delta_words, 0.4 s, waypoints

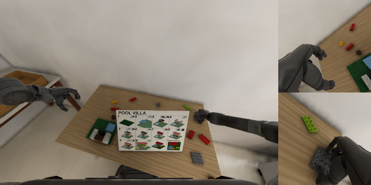R 502 721 374, 0 100 0, 35 0 94, 33, tips 17 15 107, 15 82 111, 6 43 68, -10 40 60, -21 40 54. L -368 411 302, 0 100 0, -26 0 -97, 68, tips 15 -5 124, 24 -89 126, 6 -88 125, -10 -40 66, -21 -39 60. Base. Head 0 47. Camera 724, 0 73 68, 100 0 0

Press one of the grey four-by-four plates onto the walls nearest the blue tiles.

R up 3 near 1 ccw 1 close 15t500512498i502485497m500501496r500501498l500502497 L right 1 away 1 tipaway 0 open 1t500500500i500499500m500500500r500500500l499500499 B500500500
